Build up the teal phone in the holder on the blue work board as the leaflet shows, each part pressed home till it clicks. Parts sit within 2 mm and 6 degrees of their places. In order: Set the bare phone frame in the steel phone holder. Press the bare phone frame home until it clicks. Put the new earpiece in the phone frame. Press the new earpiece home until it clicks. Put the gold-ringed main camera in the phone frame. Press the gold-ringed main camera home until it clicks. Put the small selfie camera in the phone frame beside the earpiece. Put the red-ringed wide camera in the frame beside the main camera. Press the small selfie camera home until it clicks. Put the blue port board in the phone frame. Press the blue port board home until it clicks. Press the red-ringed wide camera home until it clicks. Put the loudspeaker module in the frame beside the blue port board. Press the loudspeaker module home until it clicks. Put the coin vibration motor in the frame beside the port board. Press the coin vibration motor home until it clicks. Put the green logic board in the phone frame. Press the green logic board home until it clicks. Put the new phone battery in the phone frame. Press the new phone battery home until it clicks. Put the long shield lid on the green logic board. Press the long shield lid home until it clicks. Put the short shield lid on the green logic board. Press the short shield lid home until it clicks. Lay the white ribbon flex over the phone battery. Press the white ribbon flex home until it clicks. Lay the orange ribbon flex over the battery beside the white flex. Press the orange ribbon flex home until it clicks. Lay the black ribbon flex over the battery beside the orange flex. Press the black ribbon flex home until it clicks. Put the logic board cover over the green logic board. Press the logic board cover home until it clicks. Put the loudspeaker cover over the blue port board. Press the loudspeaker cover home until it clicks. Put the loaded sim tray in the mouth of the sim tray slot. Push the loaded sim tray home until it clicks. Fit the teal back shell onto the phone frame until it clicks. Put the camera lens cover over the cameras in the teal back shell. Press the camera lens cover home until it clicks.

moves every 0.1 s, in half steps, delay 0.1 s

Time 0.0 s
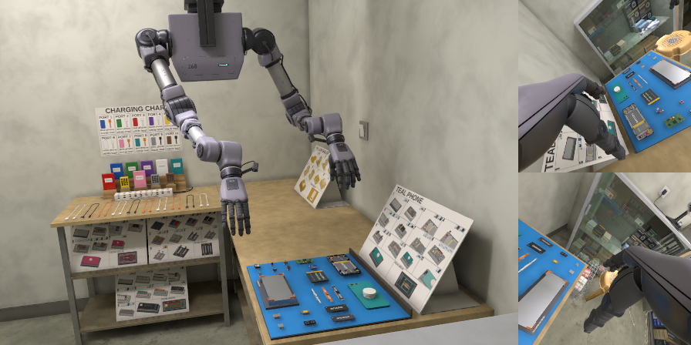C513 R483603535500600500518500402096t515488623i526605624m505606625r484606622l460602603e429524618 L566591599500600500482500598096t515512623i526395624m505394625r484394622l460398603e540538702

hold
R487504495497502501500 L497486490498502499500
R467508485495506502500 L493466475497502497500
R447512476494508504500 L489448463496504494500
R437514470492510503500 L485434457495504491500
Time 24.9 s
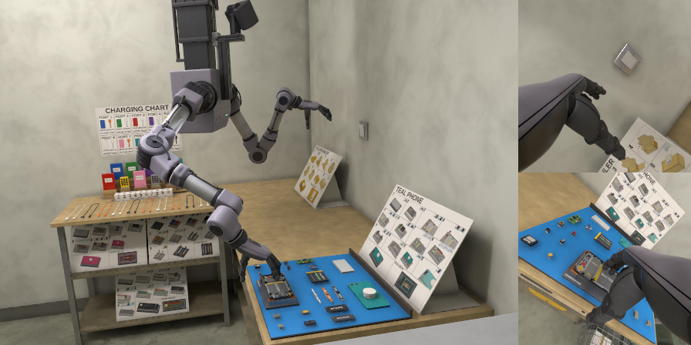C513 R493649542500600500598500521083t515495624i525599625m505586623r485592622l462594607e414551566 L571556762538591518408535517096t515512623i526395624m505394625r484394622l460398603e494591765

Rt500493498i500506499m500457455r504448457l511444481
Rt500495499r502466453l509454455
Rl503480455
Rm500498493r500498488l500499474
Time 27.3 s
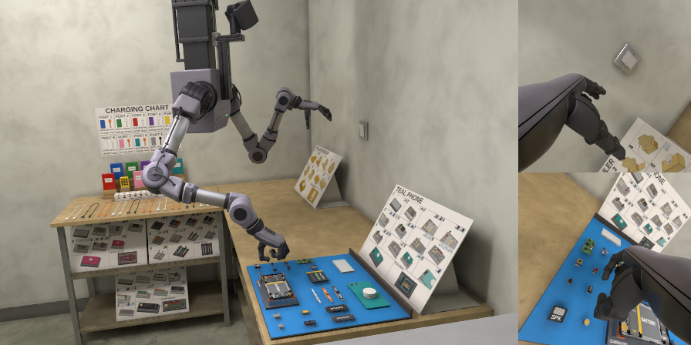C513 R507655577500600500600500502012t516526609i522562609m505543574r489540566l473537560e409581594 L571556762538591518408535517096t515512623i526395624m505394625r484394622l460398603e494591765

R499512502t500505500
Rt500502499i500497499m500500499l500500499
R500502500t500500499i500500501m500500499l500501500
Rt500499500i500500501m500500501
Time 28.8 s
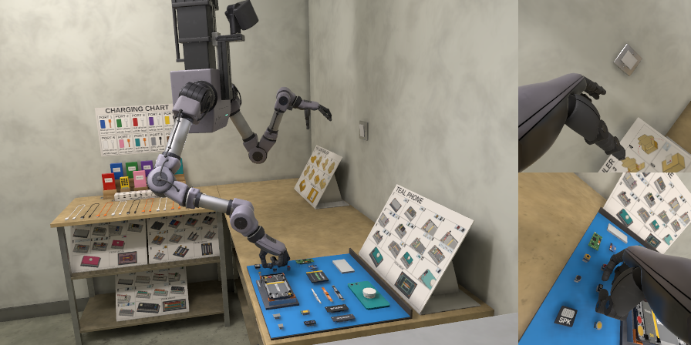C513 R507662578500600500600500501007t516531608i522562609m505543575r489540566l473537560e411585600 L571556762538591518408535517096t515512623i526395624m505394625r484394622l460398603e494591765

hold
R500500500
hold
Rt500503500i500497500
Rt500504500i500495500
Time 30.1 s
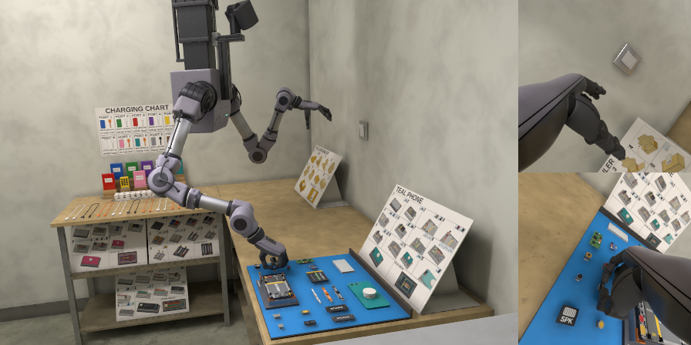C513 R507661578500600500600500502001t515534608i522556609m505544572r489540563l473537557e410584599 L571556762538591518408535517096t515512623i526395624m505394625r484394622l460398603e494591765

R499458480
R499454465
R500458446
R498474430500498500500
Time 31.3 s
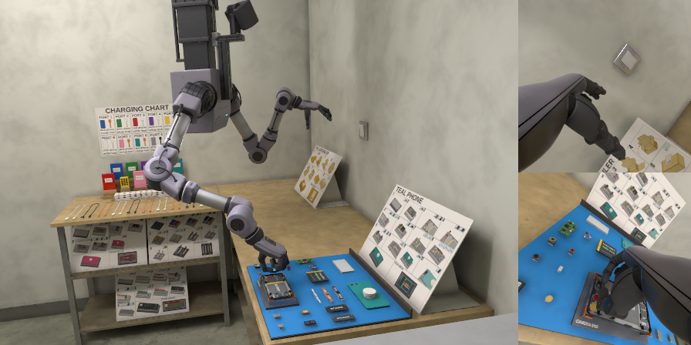C513 R506655557500600500600500502001t516534609i522556610m505544569r489541562l473538556e414573583 L571556762538591518408535517096t515512623i526395624m505394625r484394622l460398603e494591765

hold
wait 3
R500506500
R500510500
R499510502
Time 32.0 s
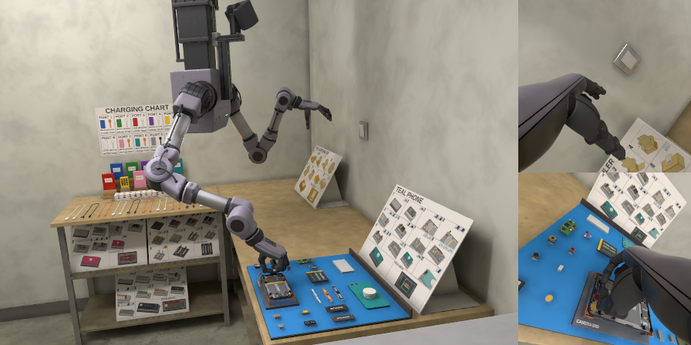C513 R506656557500600500600500502001t516534609i522556610m505544569r489541562l473538556e414574583 L571556762538591518408535517096t515512623i526395624m505394625r484394622l460398603e494591765

R500508500
R500506500
R502504501t500502499m500500499r500500499l500500499
R500502500t500501500i500499500
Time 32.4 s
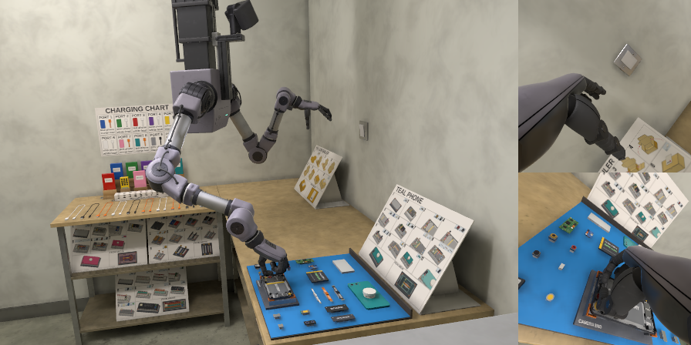C513 R506658558500600500600500502001t516534609i522556610m505544569r489541561l473538556e415575584 L571556762538591518408535517096t515512623i526395624m505394625r484394622l460398603e494591765

Rt500499500i500501500m500500501r500500501l500500501
Rm500500501r500500501l500500501
Rt500498500i500502500
Rt500496500i501505500m500500502r500499502l500500501
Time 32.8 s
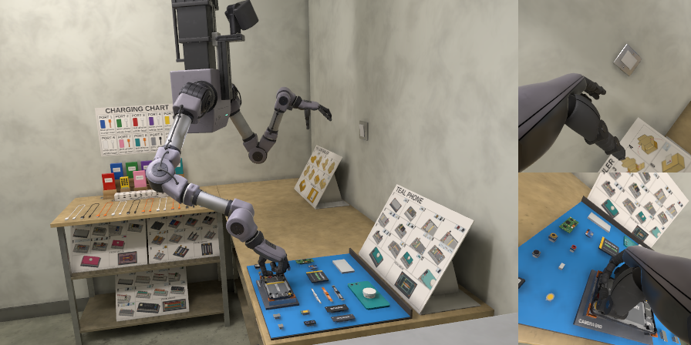C513 R506658558500600500600500502002t516533609i522557610m505544569r489541562l473538556e415575584 L571556762538591518408535517096t515512623i526395624m505394625r484394622l460398603e494591765

Rt500497500m500500503r500499503l500500502
Rt500499500m500500504l500499503
Rr500500502
hold
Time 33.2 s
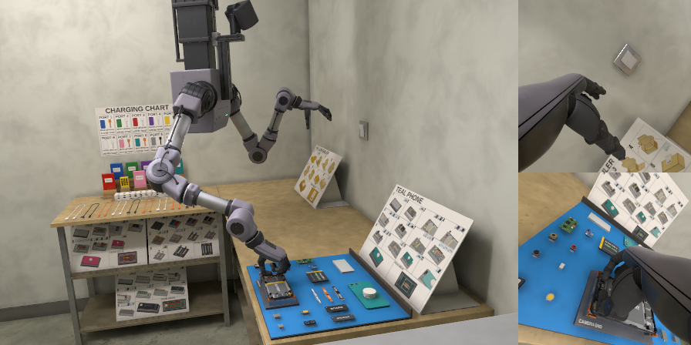C513 R506658558500600500600500502007t516531609i522562610m505543574r489540565l473537559e415575584 L571556762538591518408535517096t515512623i526395624m505394625r484394622l460398603e494591765

hold
R500494500
R501488498t500502500i500497500
R499486493500504500500t500505500i500494500
R498488488500508500500t500505500
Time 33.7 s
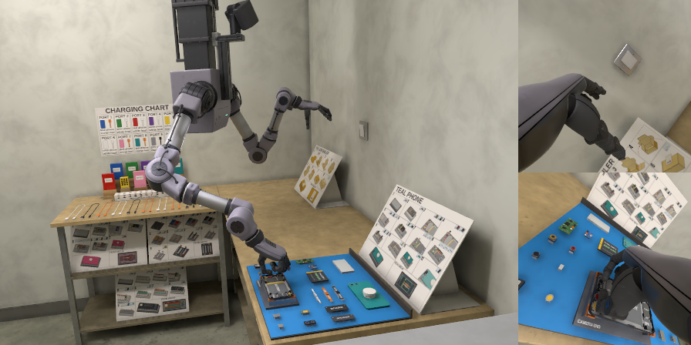C513 R506656557500600500600500501003t516533609i522559610m505543574r489540566l473537559e414574583 L571556762538591518408535517096t515512623i526395624m505394625r484394622l460398603e494591765

R497494490500508500500i500494499
R498498495t500503499i500494499
Rt500503500i500495500
Rt500503500i500496500
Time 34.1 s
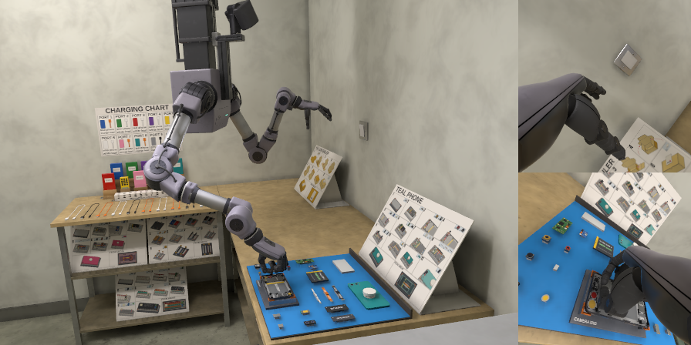C513 R506655556500600500600500498000t516537608i521552610m505543574r489540566l473537559e413573582 L571556762538591518408535517096t515512623i526395624m505394625r484394622l460398603e494591765

Rt500504500i500498500
Rt500504500
R502500501t500500499i500499499
R501504507t501502498i500497498m500500499r500500499l500501499
R501510513m500500497r500500498l500501498
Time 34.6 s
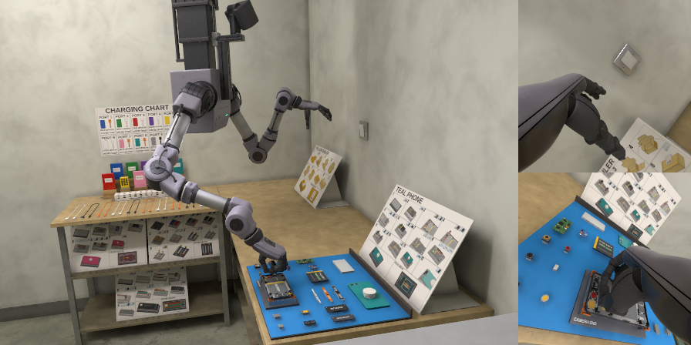C513 R506655556500600500600500498000t515539608i521550610m505543574r489540565l473537559e413573583 L571556761538591518408535517096t515512623i526395624m505394625r484394622l460398603e494591765

R501514513t500502499i500498499r500500497
R500512506m500500498
R499512502l500500499
R497512501
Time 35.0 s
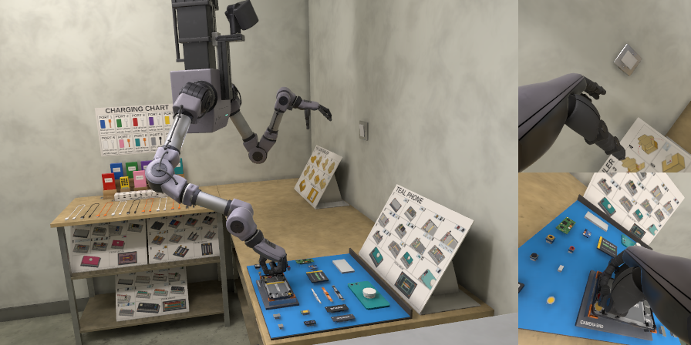C513 R506658558500600500600500498000t515539608i521550609m505544571r489540563l473538557e414576585 L571556761538591518408535517096t515512623i526395624m505394625r484394622l460398603e494591765

R495514502
R495516502
hold
R493514501
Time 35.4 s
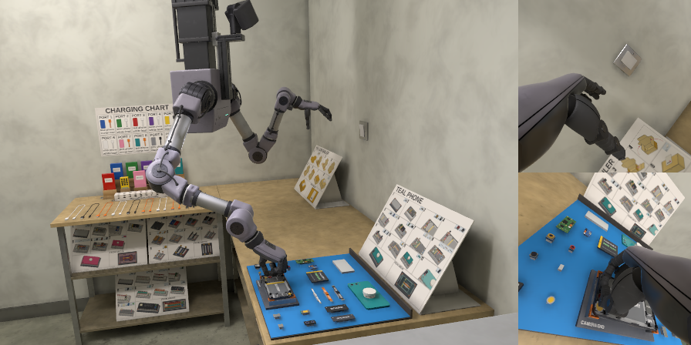C513 R506658558501600500600499498000t515539607i521549608m505544571r489540563l473538557e414576586 L571556761538591518408535517096t515512623i526395624m505394625r484394622l460398603e494591765

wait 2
R493506501
R494496504t501501501i500499501r500500501l500500501
R496484509t500499501i500502501m500500501
R504472517t501495501i501508501m500500503r500500502l500500502
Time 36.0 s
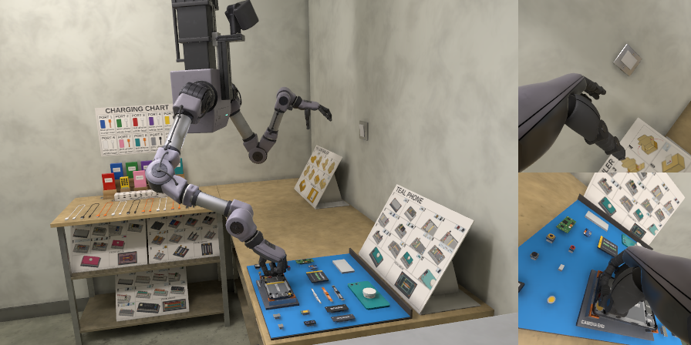C513 R506658558500600500600500498000t515539608i521550610m505544571r489540563l473538557e413575585 L571556762538591518408535517096t515512623i526395624m505394625r484394622l460398603e494591765

R513468531t500492501i501511500m500500503r500500503l500499502
R518472551500498500500t500493500i501509500
R523482572m500500501
R529488583500498500500i500502500
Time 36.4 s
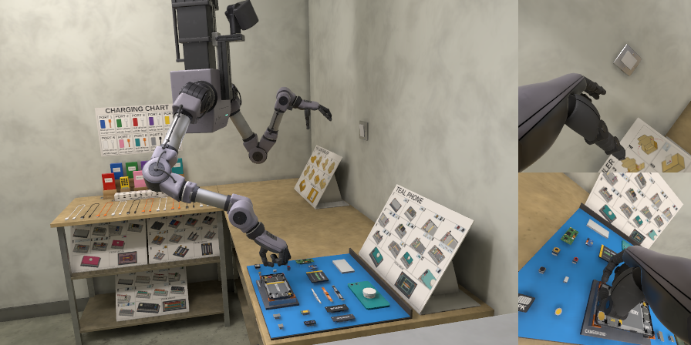C513 R509651567500600500600500499006t515532609i522561610m505543574r489540566l473537559e411577589 L571556761538591518408535517096t515512623i526395624m505394625r484394622l460398603e494591765

R532498586500496500500
R530506586
R525516571
R519522553500498500500
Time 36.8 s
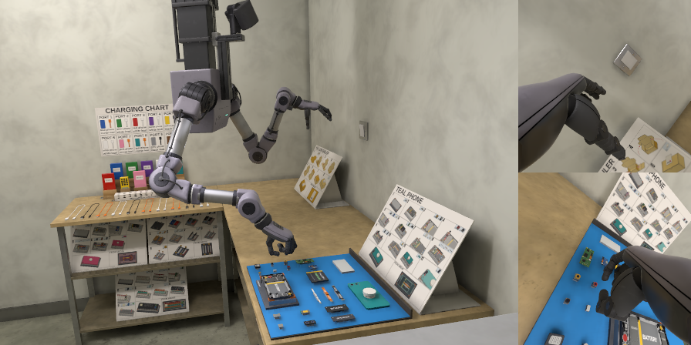C513 R515652584500600500600500500007t515531608i522562610m505543574r489540566l473537559e414589605 L571556762538591518408535517096t515512623i526395624m505394625r484394622l460398603e494591764

R511522531
R506518513
R501512503
R500506500
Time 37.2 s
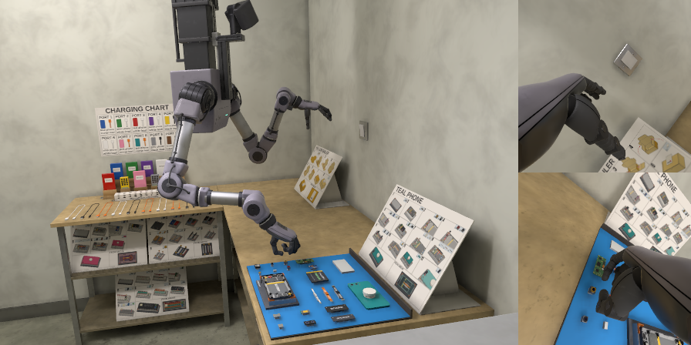C513 R517656590500600499600500501007t515531608i522562610m505543574r489540566l473537559e417592611 L571556762538591518408535517096t515512623i526395624m505394625r484394622l460398603e494591765

hold
hold
hold
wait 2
R498514504
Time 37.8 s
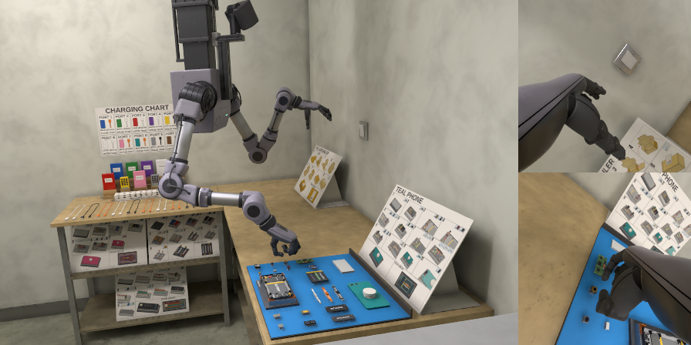C513 R517656590500600499600500501007t515531608i522562610m505543574r489540566l473537559e417592611 L571556762538591518408535517096t515512623i526395624m505394625r484394622l460398603e494591765

R500524506
R500528506503500499500
R501522503
R500516500500500500500
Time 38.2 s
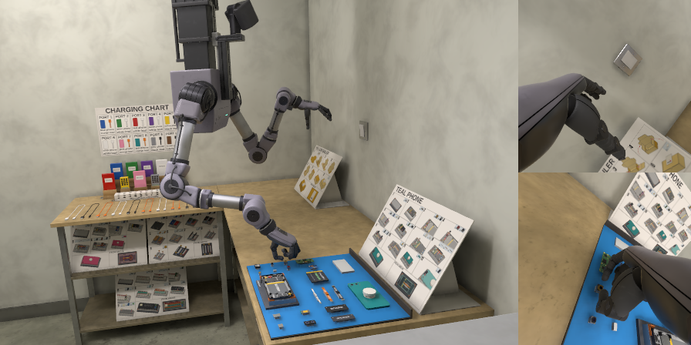C513 R517661591500600501600500501007t515531608i522562610m505543574r489540566l473537559e418593613 L571556762538591518408535517096t515512623i526395624m505394625r484394622l460398603e494591765

R500508500
R500504500
hold
hold
Rt500503500i500498500
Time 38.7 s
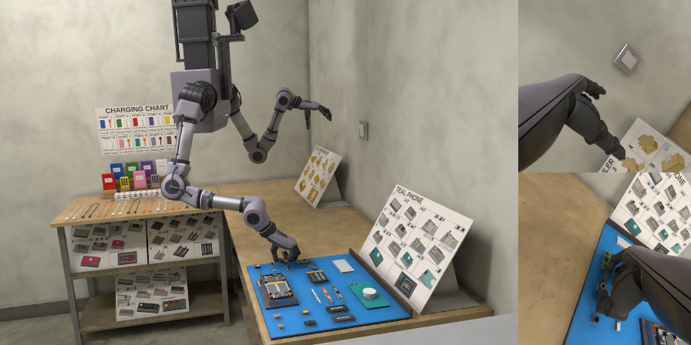C513 R517663591500600500600500501007t515531608i522562610m505543574r489540566l473537559e419594614 L571556762538591518408535517096t515512623i526395624m505394625r484394622l460398603e494591765

Rt500506500i499495500
hold
Ri499495500
Rt500497500i500499500
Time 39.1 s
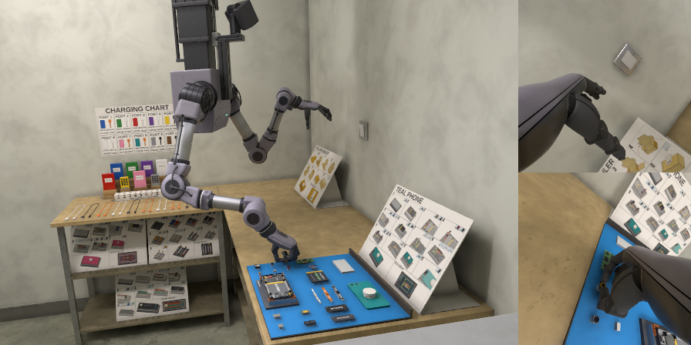C513 R517662591500600500600500501000t515535609i522557610m505543574r489540566l473537559e419594614 L571556762538591518408535517096t515512623i526395624m505394625r484394622l460398603e494591765

Rt501500499i500497498m500500499r500500499l500500499
Ri500498498m500500497r500500497l500501498
R500492500t501503499i500497499l500500498
R499482497t500503499m500500497r500500497l500500498
R494470489m500500497r500501498l500501498
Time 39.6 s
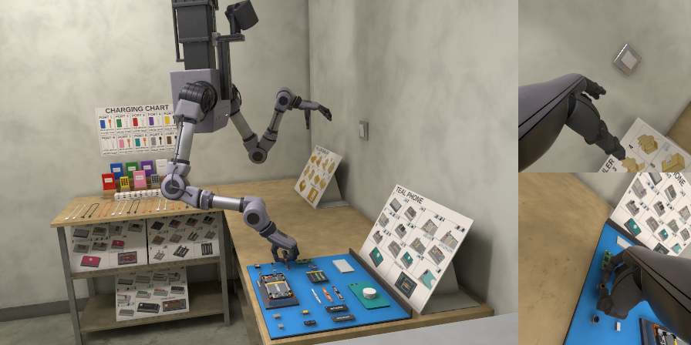C513 R517661591500600500600500501001t516534608i522556610m505543571r489540563l473538557e418593613 L571556762538591518408535517096t515512623i526395624m505394625r484394622l460398603e494591765

R489462478r500501498
R480462459
R471462443
R462470424
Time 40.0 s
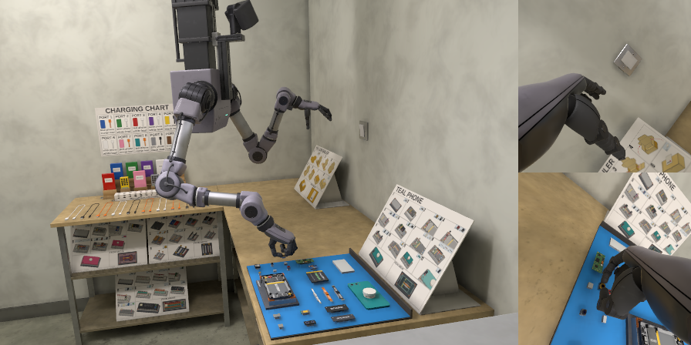C513 R514654585500600500600500501001t515534608i522556610m505543569r488541561l473539556e412586601 L571556762538591518408535517096t515512623i526395624m505394625r484394622l460398603e494591765

R457478414500498500500
R453490408
R456502411
R463512427
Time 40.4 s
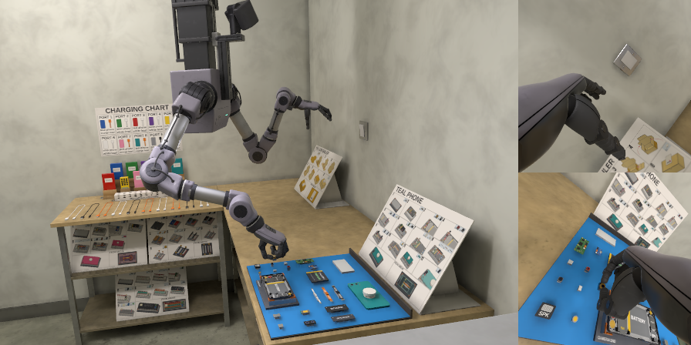C513 R504650567500600500600500502001t515534608i522556610m505543569r488541561l473539555e407569582 L571556761538591518408535517096t515512623i526395624m505394625r484394622l460398603e494591765

R471518443
R482520465
R492516484
R498512495
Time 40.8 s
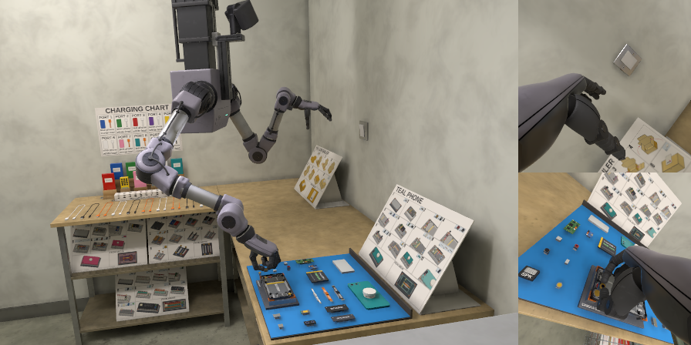C513 R499654556500600500600500502001t515534608i522556610m505543569r488541561l473539556e408566578 L571556761538591518408535517096t515512623i526395624m505394625r484394622l460398603e494591765

R498508499
hold
hold
hold
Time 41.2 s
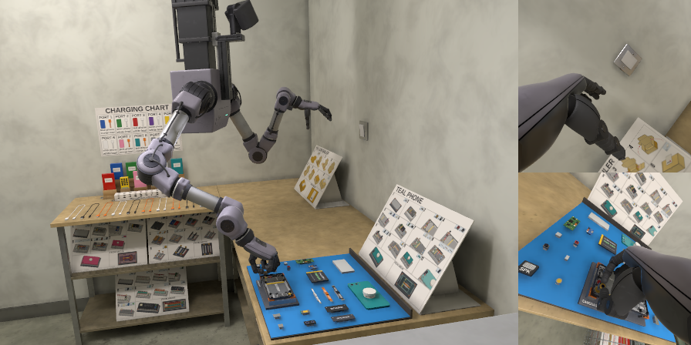C513 R499655556500600500600500502001t515534608i522556610m505543569r488541561l473539555e408567579 L571556762538591518408535517096t515512623i526395624m505394625r484394622l460398603e494591765

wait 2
R500506500
R500510500
R500510500
R502508501
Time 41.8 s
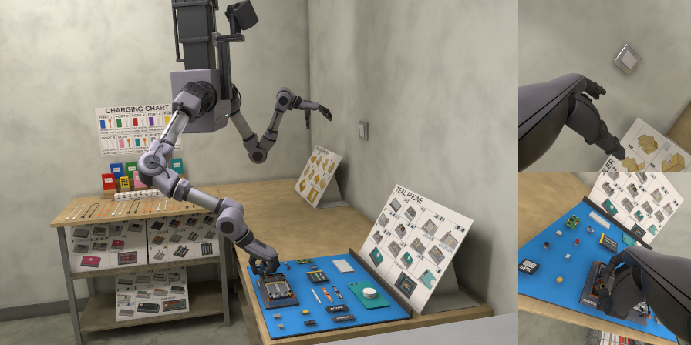C513 R499657556500600500600500502001t515534608i522556610m505543569r488541561l473539556e409568580 L571556762538591518408535517096t515512623i526395624m505394625r484394622l460398603e494591765

R503506499
R500504500t501502500i500498499
Rt500501500i500499500
Rt500499500i500501500
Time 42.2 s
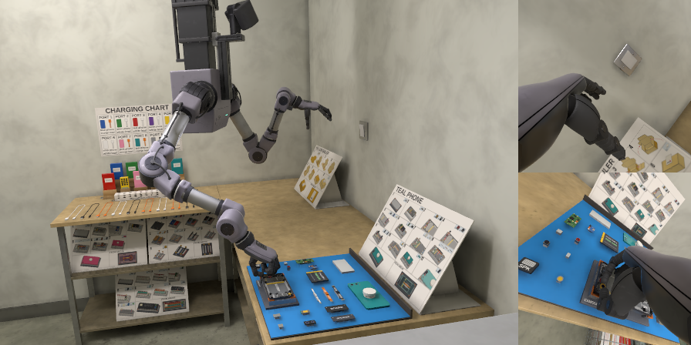C513 R499658556500600500600500502001t515534609i522556610m505543569r488541561l473539556e409569581 L571556762538591518408535517096t515512623i526395624m505394625r484394622l460398603e494591765

hold
Rt500498500i500502500
Rt500497500i500505500m500500502r500500502l500500501
Rm500500504r500499503l500499503
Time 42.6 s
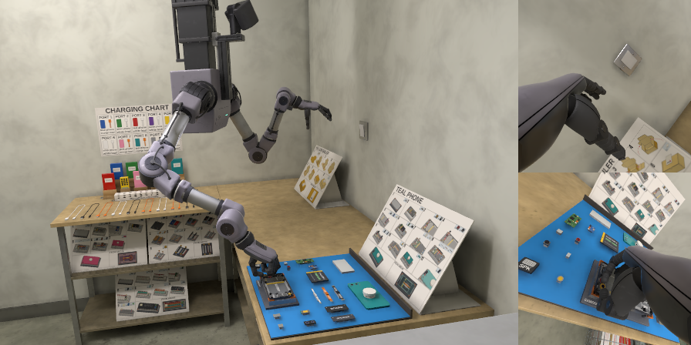C513 R499658556500600500600500502004t515532609i522559610m505543569r489541562l473539556e409569581 L571556762538591518408535517096t515512623i526395624m505394625r484394622l460398603e494591765

Rm500500504r500499504
Rm500500503l500499502
Ri500501500l500500501
R501498498m500500501r500500501l500500501
R501492498
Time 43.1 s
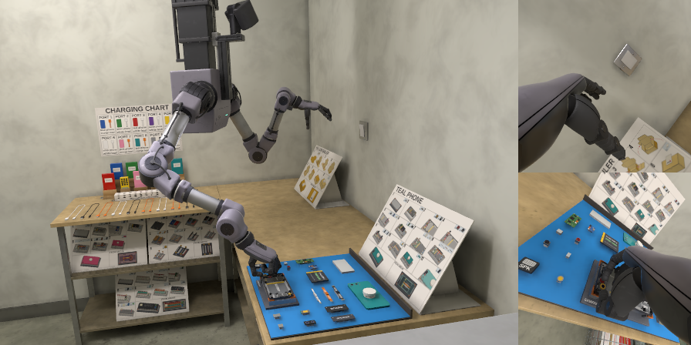C513 R499658556500600500600500502007t515530609i522562610m505543574r489540565l473538559e409569581 L571556762538591518408535517096t515512623i526395624m505394625r484394622l460398603e494591765

R500486500t501503500i500498500
R498486495500504500500t501505500i500495500
R498488488500508500500t500505500i499495500
R497492490i500494500
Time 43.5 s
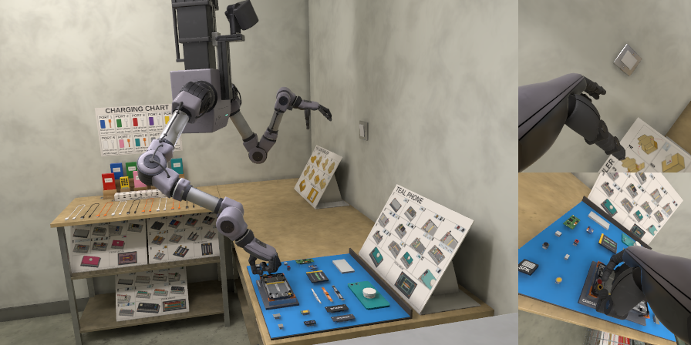C513 R499655555500600500600500500002t516534609i522559610m505543574r489540566l473538559e408566579 L571556762538591518408535517096t515512623i526395624m505394625r484394622l460398603e494591765

R498496495500502500500t500502500i500494500
Rt500502500i499494500
Rt500503500i499495500
Rt500504500
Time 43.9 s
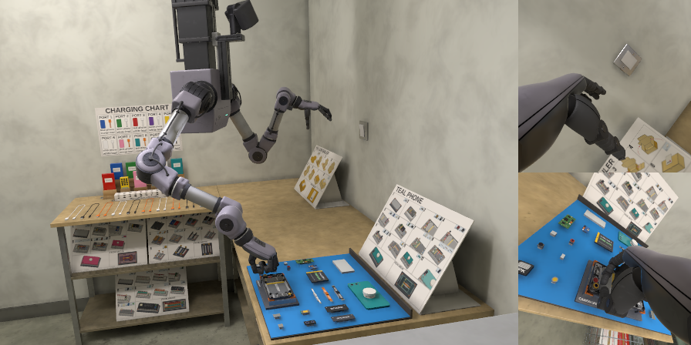C513 R498654554500600500600500498000t515537609i521552610m505543574r489540566l473538559e408566578 L571556762538591518408535517096t515512623i526395624m505394625r484394622l460398603e494591765

Rt500504499i500499499
R502500501t500505499
R501504507t501502499i500497498r500500499
R501510513500502500500m500500498r500500498l500500498
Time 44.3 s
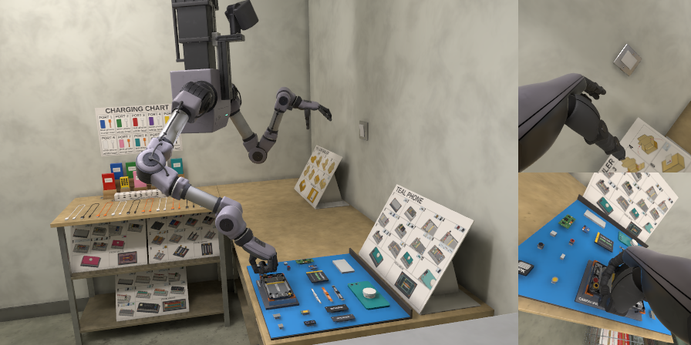C513 R499654554500600500600500498000t515540609i521551610m505543574r489540566l473538559e408566579 L571556762538591518408535517096t515512623i526395624m505394625r484394622l460398603e494591765

R499512513i500497499m500500497r500500497
R500512506t500501499i500498499l500500498
R499512502
R497514501
